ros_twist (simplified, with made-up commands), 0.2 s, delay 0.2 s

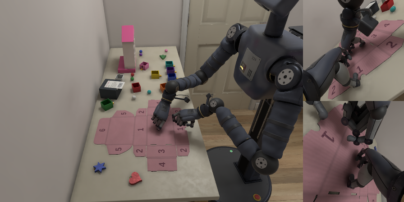R 541 -23 1, 34 -11 -93, 33 94 1, 30, tips 15 16 107, 16 79 107, 6 43 74, -10 40 66, -21 39 60. L 429 30 34, 25 -8 -96, -92 29 -26, 30, tips 16 -16 107, 16 -78 107, 6 -44 74, -10 -41 66, -22 -39 60. Base. Camera 699 831 849, -11 -78 -62, -99 16 -2

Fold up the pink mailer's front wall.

right_twist: {linear: {x: 0.000, y: 0.000, z: 0.000}, angular: {x: 0.00, y: 0.00, z: 0.00}}
right_gripper: {position: 0.033}
right_thumb: {thumb_x: 0.000, thumb_y: 0.000, thumb_z: 0.000}
right_index: {index_x: 0.000, index_y: 0.000, index_z: 0.000}
right_middle: {middle_x: 0.000, middle_y: 0.000, middle_z: 0.000}
right_ring: {ring_x: 0.000, ring_y: 0.000, ring_z: 0.000}
right_little: {little_x: 0.000, little_y: 0.000, little_z: 0.000}
left_twist: {linear: {x: -0.019, y: -0.047, z: -0.083}, angular: {x: 0.05, y: 0.17, z: -0.01}}
left_gripper: {position: 0.030}
left_thumb: {thumb_x: 0.000, thumb_y: 0.000, thumb_z: 0.000}
left_index: {index_x: 0.000, index_y: 0.000, index_z: 0.000}
left_middle: {middle_x: 0.000, middle_y: 0.000, middle_z: 0.000}
left_ring: {ring_x: 0.000, ring_y: 0.000, ring_z: 0.000}
left_little: {little_x: 0.000, little_y: 0.000, little_z: 0.000}
cmd_vel: {linear: {x: 0.000, y: 0.000}, angular: {z: 0.00}}
